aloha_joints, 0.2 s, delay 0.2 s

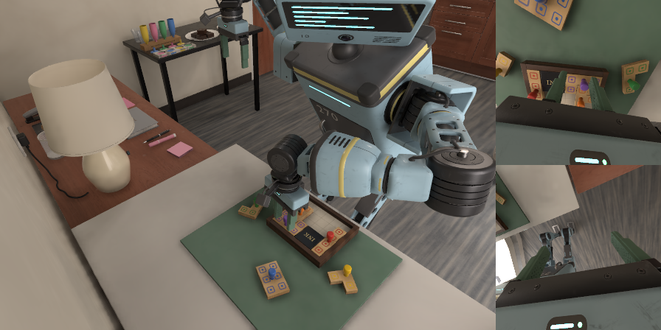R joints 31 131 36 122 142 -92 46, 325 -285 337, 0 0 -100, 0 -100 0, 110. L joints 135 43 -105 111 -83 81 -112, 481 186 90, 1 0 -100, 2 -100 0, 41. Torso joints 351. Base. Camera 833 611 714, -40 -67 -63, -84 54 -5
[2.361, 0.742, -1.832, 1.944, -1.441, 1.413, -1.956, 0.37, 0.534, 2.280, 0.624, 2.125, 2.472, -1.600, 0.808, 1.00, 0.351, 0.000, 0.000, 0.000]

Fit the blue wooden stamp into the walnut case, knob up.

[2.352, 0.752, -1.856, 1.656, -1.409, 1.437, -2.323, 0.37, 0.541, 2.282, 0.628, 2.116, 2.478, -1.610, 0.805, 1.00, 0.347, 0.000, 0.000, 0.000]
